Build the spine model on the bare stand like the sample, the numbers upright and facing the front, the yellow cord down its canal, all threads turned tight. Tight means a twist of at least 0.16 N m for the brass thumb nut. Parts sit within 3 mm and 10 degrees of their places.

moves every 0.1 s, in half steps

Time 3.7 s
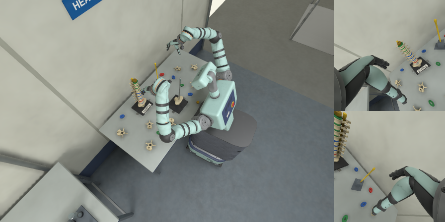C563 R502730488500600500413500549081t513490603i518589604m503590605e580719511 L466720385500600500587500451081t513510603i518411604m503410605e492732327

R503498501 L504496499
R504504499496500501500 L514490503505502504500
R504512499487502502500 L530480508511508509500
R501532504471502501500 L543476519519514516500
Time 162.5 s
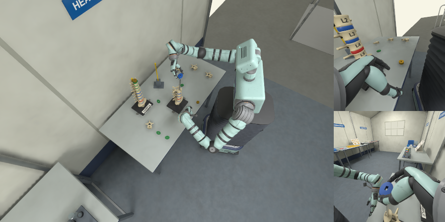C563 R512736437557570458442499419027t513512604i512565605m506538553e556746500 L540817407555582515524501403041t513497604i513424606m505464562e570799328

hold
R503498501501500502500
R503502501501502504500
R504504499499502506500
R506506501
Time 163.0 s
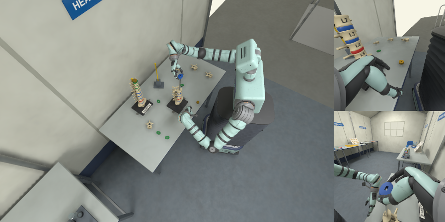C563 R512737436555572458441498419027t513512604i512565605m506538553e556748500 L540817407555582515524501403041t513497604i513424606m505464562e570799328

R503508501
R503508501
R503508501
R504508502
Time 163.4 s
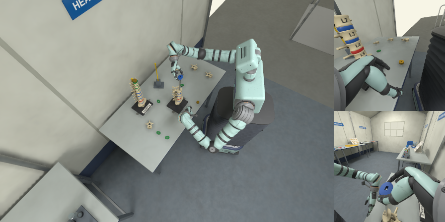C563 R512740436555572457441497419027t513512604i512565605m506538553e556749501 L540817407555582515524501403041t513497604i513424606m505464562e570799328

R504508502t499508499i501492499
R503508501
R503508501
R503510501
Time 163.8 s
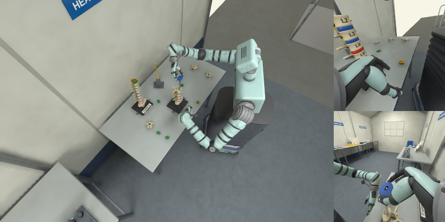C563 R512742436555572457441497419027t512512604i512565605m506538553e557751501 L540817407555582515524501403041t513497604i513424606m505464562e570799328

R503510501
R503506501
hold
hold
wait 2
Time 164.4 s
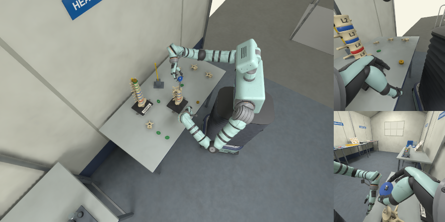C563 R512744436555572457441497419027t512512604i513565605m506538553e557753501 L540817407555582515524501403041t513497604i513424606m505464562e570799328

R504520502
R504544502
R501564502
R503578501t502509499e513558491
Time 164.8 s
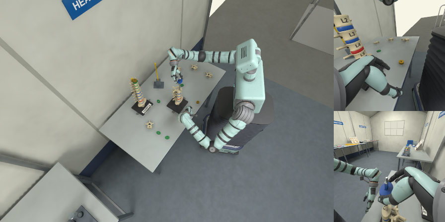C563 R512753437555572457441497419027t512512604i513565605m506538553e559759502 L540817407555582515524501403041t513497604i513424606m505464562e570799328

R503582501
R503582501
R503568501
R503552501
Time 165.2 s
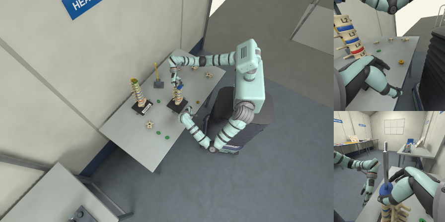C563 R512769436555572457441497419027t513512604i513565605m506538553e562771500 L540817407555582515524501403041t513497604i513424606m505464562e570799328

R503534501t500509499
R503520501
R503508501
R504500502501500502500
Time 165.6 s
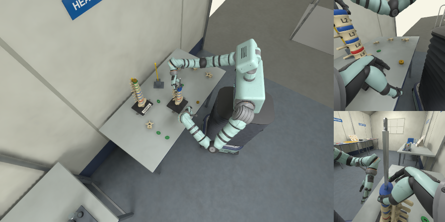C563 R512776436555572457441497419027t513512604i513565605m506538553e564774500 L540817407555582515524501403041t513497604i513424606m505464562e570798328

hold
hold
Rt500506499i501494499
Rt500502500i500498500
Rt500499500i500501500
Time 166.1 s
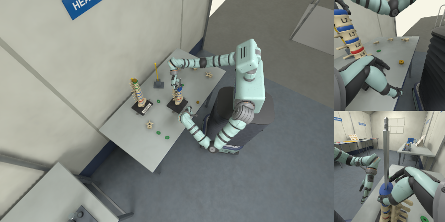C563 R512776437555572458441497419027t513512604i513565605m506538553e564774500 L540817407555582515524501403041t513497604i513424606m505464562e570799328

Rt500499500i500501500
Rt500498500i500502500
Rt500497500i500502500
Rt500494500i500506500m500500501
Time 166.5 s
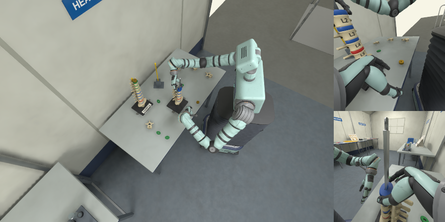C563 R512776437555572458441497419031t513510604i512568605m506538553e564774500 L540817407555582515524501403041t513497604i513424606m505464562e570799328

Rt500493500i500508500m500499504
Rm500500505
Rt499497500m500500505
Rm500500505
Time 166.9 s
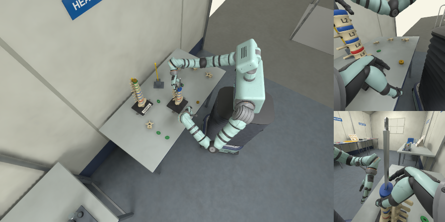C563 R512776437555572458441497419041t513503604i512575605m506538558e564774500 L540817407555582515524501403041t513497604i513424606m505464562e570799328

hold
R501494502m500499503
R491484508
R482472520
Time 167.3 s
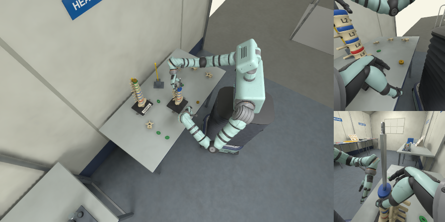C563 R511775437555572458441497419041t512503604i512575605m506537562e563773500 L540817407555582515524501403041t513497604i513424606m505464562e570799328

R477460538500506507500
R479456558501510516500
R494470587502516523500
R513492610503520525500e545532569
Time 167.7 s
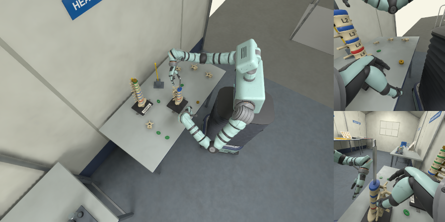C563 R507768453540579454434490425041t512503604i512575605m506537562e564769508 L540817407555582515524501403041t513497604i513424606m505464562e570798328

R530514618505518521500
R541530612506516515500
R545540607504514509500
R549546602503510505500e572538552
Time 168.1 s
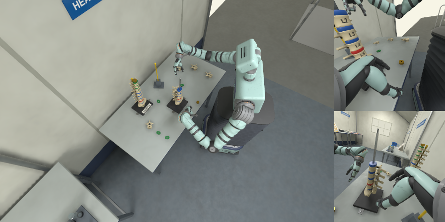C563 R515776477526584453427485433041t512503604i512575605m506537562e579778524 L540817407555582515524501403041t513497604i513424606m505464562e570799328

R552550600504508502500e573536542
R553552597503508501500
R553554594503506498500
R553558594505506497500
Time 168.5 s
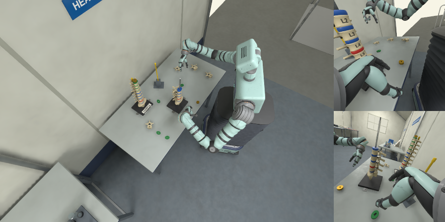C563 R526788499522585453423486438041t512503604i512575605m506537562e596785533 L540817407555582515524501403041t513497604i513424606m505464562e570799328

R555558593504506495500e564516522
R555560591501504494500
R554560589503502493500
R556562588503502493500
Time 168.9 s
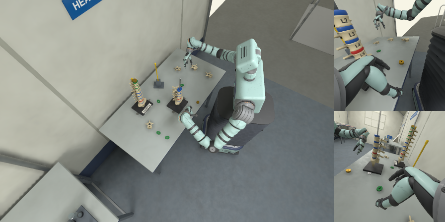C563 R536800517524585453421489440041t512503604i512575605m506537562e610788538 L540817407555582515524501403041t513497604i513424606m505464562e570799328

R558564587502504492500e538504510
R555564583502504489500e527502508
R553564580502502489500e517496507
R551562574503500491500e509496506
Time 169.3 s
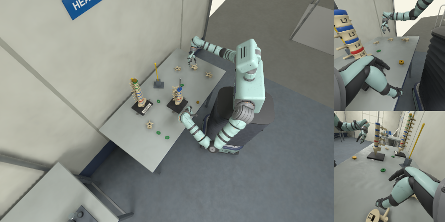C563 R548814536528584453419495442041t512503604i512575605m506537562e618788540 L540817407555582515524501403041t513497604i513424606m505464562e570799328

R544554560502500492500e501496502
R535546544502500492500
R525534526501500494500
R516522513502500496500
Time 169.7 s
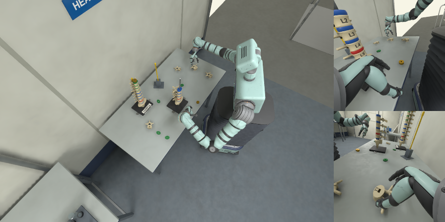C563 R556826547532582453418499442041t512503604i512575605m506537562e619787541 L540817407555582515524501403041t513497604i513424606m505464562e570799328

R508510504
hold
R502496499500500500500
hold
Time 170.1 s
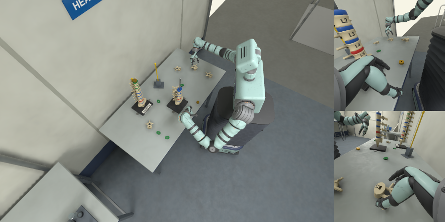C563 R557827547533582453418500442041t512503604i512575605m506537562e618787540 L540817407555582515524501403041t513497604i513424606m505464562e570799328

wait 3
R501496494
hold
hold
R501496497
hold
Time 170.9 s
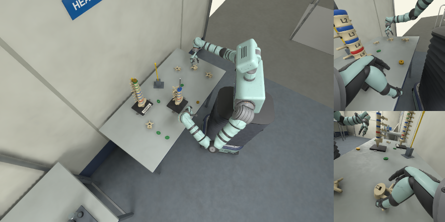C563 R557827547533582453418500442041t512503604i512575605m506537562e619788540 L540817407555582515524501403041t513497604i513424606m505464562e570799328

hold
R502510489t500505500i500496500
R504526478500502500500
R505534475i500496500
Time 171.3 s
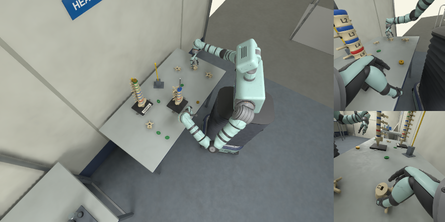C563 R557831544533582453418500443035t512506604i512572605m506537562e619790539 L540817407555582515524501403041t513497604i513424606m505464562e570799328

R506532477t500504500i500496500
R505524482i500496500
R505514489t500504500i500495500
Rt500504500i500495500
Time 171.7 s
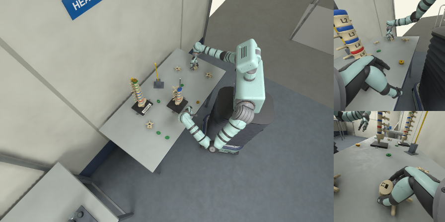C563 R558836541533582453418500443029t512510604i513567605m506537562e620793536 L540817407555582515524501403041t513497604i513424606m505464562e570799328

R501498497t500504500i500495500
Rt500504500i500495500
Rt500502500i500497500
Rt501509499i501491498m500500499
Rt501515498i502485497m500500497
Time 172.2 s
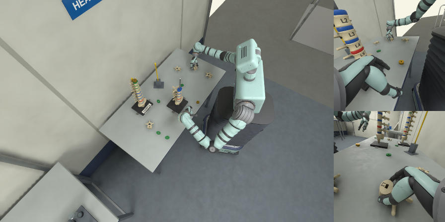C563 R557836541533582453418500443026t512512604i512564605m506537562e620793536 L540817407555582515524501403041t513497604i513424606m505464562e570799328

Rt501517497i502484496
Rt501518497i502484497m500500497
Rm500500497
hold
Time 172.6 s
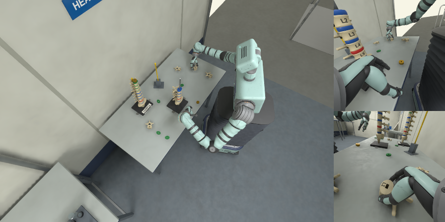C563 R557836541533582453418500443024t512513604i513563605m506537558e620793536 L540817407555582515524501403041t513497604i513424606m505464562e570799328

R502494499i501483496m500500497
R501484497
R500470493
R494450480503502501500t502517497m500500498
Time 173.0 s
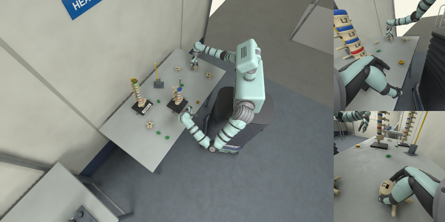C563 R557833541533582453418500443024t512513604i512563605m506537555e621793537 L540817407555582515524501403041t513497604i513424606m505464562e570799328

R485430464504504502500e516496506
R479416449505504504500e513494505
R474406438505504504500m500501499e504488509
R471404433505504504500e495484513
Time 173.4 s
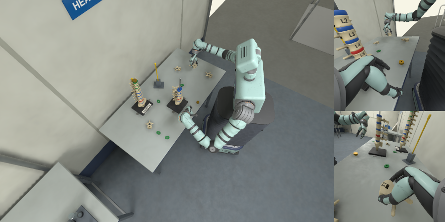C563 R552817531530585456416501445024t513513604i512563605m506537554e625791539 L540817407555582515524501403041t513497604i513424606m505464562e570798328

R469404431505504504500e483480514
R470404428502502503500e473474514
R470406428502502503500e463470513
R470408428504502502500e453468513
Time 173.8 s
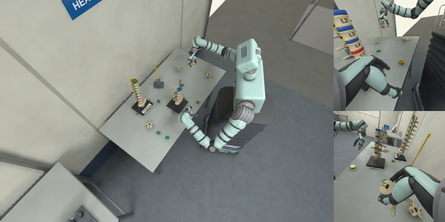C563 R546797516527587459415501447025t513513604i512563605m506538553e620785542 L540817407555582515524501403041t513497604i513424606m505464562e570798328

R469408427504500502500
R466408426502500503500t500518497
R466408426502500503500
R468410425501498502500e423454495
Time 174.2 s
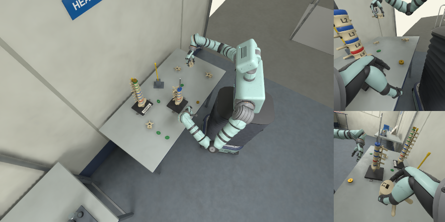C563 R539780502526589462415502447025t513513604i512563605m506538553e607775545 L540817407555582515524501403041t513497604i513424606m505464562e570799328

R468412422501496502500e418454484
R467412421499496503500e416450478
R467412421499496503500e416446473
R466416419498494501500e414444464
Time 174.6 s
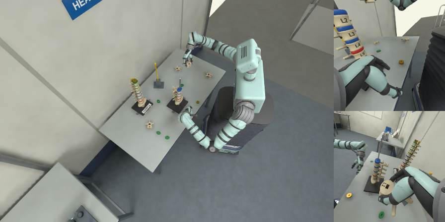C563 R531759483526590464417502444025t512513604i512563605m506538553e590764541 L540817407555582515524501403041t513497604i513424606m505464562e570799328

R465416417498492501500e417442453
R465418417498490501500e420442444
R465420415496488501500e421444435
R465426410494486499500e428448428
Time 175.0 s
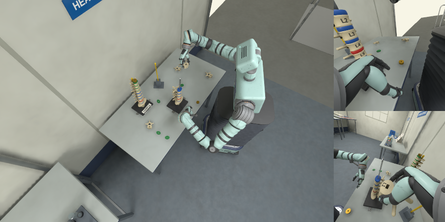C563 R523742465530589465422502438025t512513604i512563605m506538553e572750529 L540817407555582515524501403041t513497604i513424606m505464562e570799328

R463432409493482497500e432448416
R465440407492478496500e438452407
R466456409491476494500
R470482421491476494500
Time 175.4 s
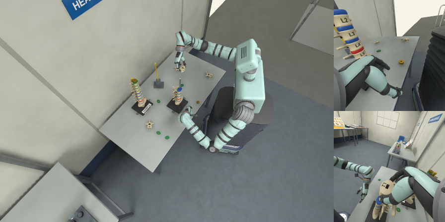C563 R517731447538586466431501427025t512513604i512563605m506538553e559739510 L540817407555582515524501403041t513497604i513424606m505464562e570799328

R478508440491478494500
R491522465492486496500
R498524487
R502514499
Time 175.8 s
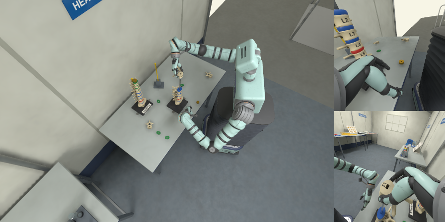C563 R512734436546582467442500419025t512513604i512563605m506538553e556741501 L540817407555582515524501403041t513497604i513424606m505464562e570799328

R503502501498500501500
hold
hold
hold
hold
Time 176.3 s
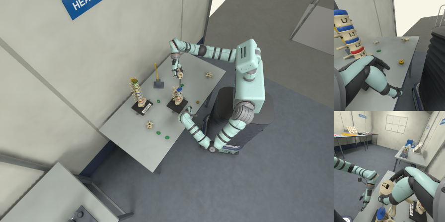C563 R512734436546582466442500419025t512513604i512563605m506538553e556741501 L540817407555582515524501403041t513497604i513424606m505464562e570799328

R503498505
R505498507
hold
hold
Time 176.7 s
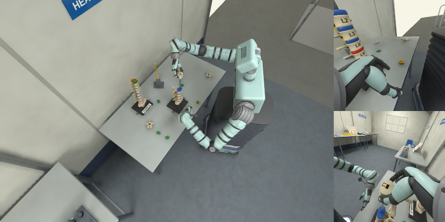C563 R513735436546582466442499419025t512513604i512563605m506538553e556742502 L540817407555582515524501403041t513497604i513424606m505464562e570799328

hold
R504498499
R504502499
R504504499
R504506499
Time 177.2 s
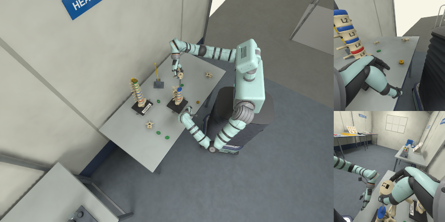C563 R513736436546582467442500419025t512513604i512563605m506538553e556742502 L540817407555582515524501403041t513497604i513424606m505464562e570799328

R503508501
R503508501
R503508501
R503508501
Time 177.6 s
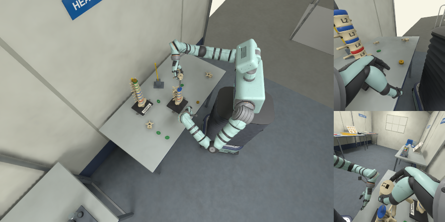C563 R513738436546582466442499419025t512513604i512563605m506538553e556744502 L540817407555582515524501403041t513497604i513424606m505464562e570799328

R504508502
R504508502
R503508501
R503508501
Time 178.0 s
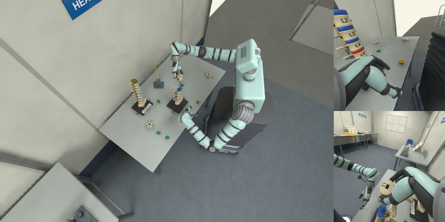C563 R513741436546582466442499419025t511513604i512563605m506538553e557746502 L540817407555582515524501403041t513497604i513424606m505464562e570799328

R503508501
R504508499
hold
hold
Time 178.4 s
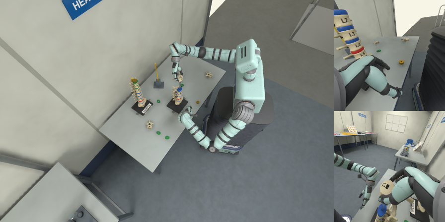C563 R513742436546582466442500419025t511513604i512563605m506538553e557748503 L540817407555582515524501403041t513497604i513424606m505464562e570799328

hold
hold
R503516501
R503540501
R503560501
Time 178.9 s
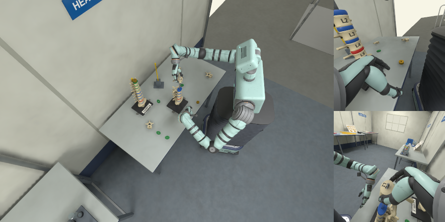C563 R513749436546582466441499419025t511513604i512563605m506538553e557751503 L540817407555582515524501403041t513497604i513424606m505464562e570799328

R503570501e511560495
R503574501e513562494
R504574499
R504564499
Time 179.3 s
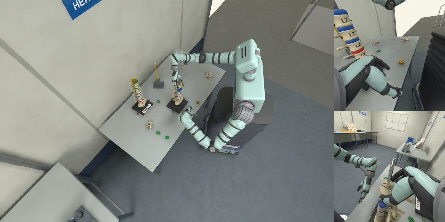C563 R513763436546582466441499419025t511513604i512563605m506538553e560763503 L540817407555582515524501403041t513497604i513424606m505464562e570799328

R503548501
R503530501
R504518499
hold
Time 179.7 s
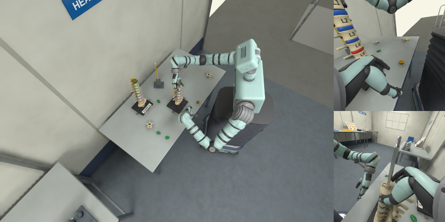C563 R513772436546582466442499419025t511513604i512563605m506538553e562769503 L540817407555582515524501403041t513497604i513424606m505464562e570799328

R503500501
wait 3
Lt500501500i500498500
Lt500505500i500494500
Lt500510500i500490499
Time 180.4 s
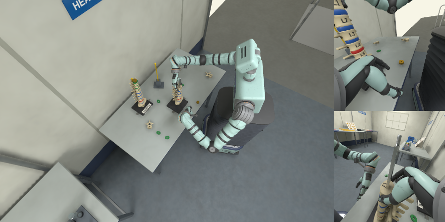C563 R513772436546582466442500419025t511513604i512563605m506538553e562769503 L540817407555582515524501403043t513499604i512422606m505464562e570799328

Lt500512499i500489498
hold
hold
hold
hold
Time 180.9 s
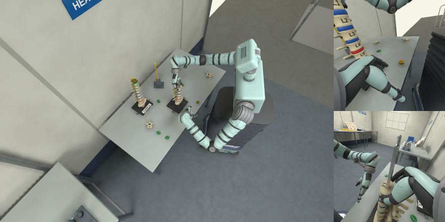C563 R513772436546582467442500419025t511513604i512563605m506538553e562769503 L540817407555582515524501403060t513510603i512411604m505464562e570799328

Rt501513498i502488498 L489494495500492500500t500498501i500507502
Rt501505500i501496500 L473492489499482503500t500493501i500510499
Rt500499500i500501500 L455490485499474503500t500490498
Rt500499500i500501500 L440490481498466504500t500489495i500506495
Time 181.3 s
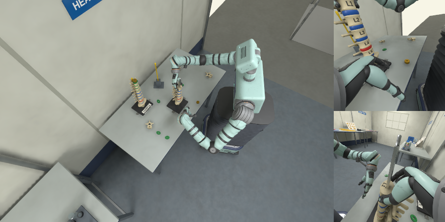C563 R513772436546582466442500419026t511512605i512564605m506538553e562769503 L534816405552583521535501406051t512506604i512421604m505464562e570798326

Rt500498500i500501500 L429490481497458507500t500493499i500502501
R503496501t500498500i500502500 L423490483497454507500t501497504i501506502m500500498e500504507
R497484507t500495500i500506500m500500501 L429492486498458504500t501506501i500501498m500500501e499506513
R489470515t501491500i500510500m500499505 L443496491498466504500t501505497m500500501
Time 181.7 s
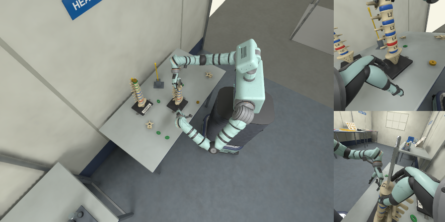C563 R512771436546582466442500419030t511510605i512567605m506538553e562768503 L517815402541584534563501422042t513499606i513426604m505464561e570798327

R482458530497504499500t501493500m500500505 L458498495498476504500t500503497m500500501
R477450545496510498500i501505500m500500505 L474498498498484504500t500499496i500498498
R482452569497522495500t501499500m500500505 L488496501t500496496i501500500
R488460591493532493500 L498496501t500493501i501506500m500500499
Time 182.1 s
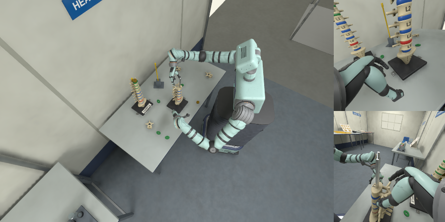C563 R507762446544581461435499424041t512503605i512575605m506537559e562761508 L510815401535586538572502431043t513499602i513424600m505464562e569798328

R500474602490538492500 L504496502500498500500t500501500i500499500m500499500
R509492601490538492500e546524566 Lt500500498i500499500m500499500
R512504584493532493500m500500501 Lt500496499i500503500m500500499
R513508564494526495500 Lt500489499i500510499m500500497
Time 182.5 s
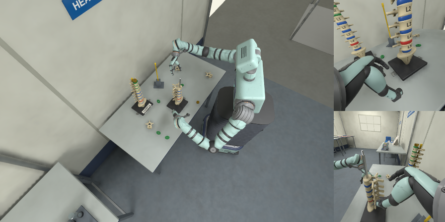C563 R507759465537576446418499443041t512503605i513575605m506537562e571765523 L511815401535585539573502431041t513497602i513424600m505463562e570798327

R512508545496518498500 Lt500502498i500498499m500501500
R510506529497512499500 Lt499505497
R507502514 Lt500507498m500500502
hold
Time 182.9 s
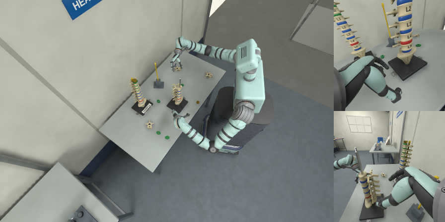C563 R509761473530573439411498454041t513503605i513575605m506537562e577768528 L511815401535585539573502431041t513497599i513424599m505464562e570798328

hold
Lt499500500
Lt500500499
hold
R502498499
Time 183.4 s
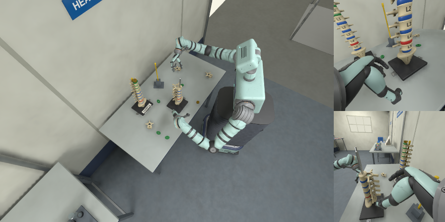C563 R509761473531573439411499454041t513503605i513575605m506537562e577768528 L510815401535585539573502431042t513498599i513423599m505463562e570798328

R501498497
hold
hold
hold
B500502498
